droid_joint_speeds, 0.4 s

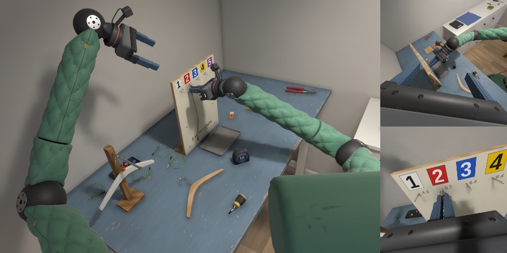R joints 63 35 -44 102 -134 50 22, 960 -100 326, 81 53 -26, 55 -84 0, 4. L joints 91 28 -46 82 -71 89 -49, 841 57 566, 5 -77 -63, -93 20 -31, 110. Torso joints 579. Base. Camera -14 202 891, 78 -21 -60, -35 -93 -13

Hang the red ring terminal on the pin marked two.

[0.00, -0.01, 0.00, -0.01, 0.00, 0.00, 0.00, 1.00, 0.00, 0.00, 0.00, 0.00, 0.00, 0.00, 0.00, 0.00, 0.000, 0.000, 0.000, 0.000]
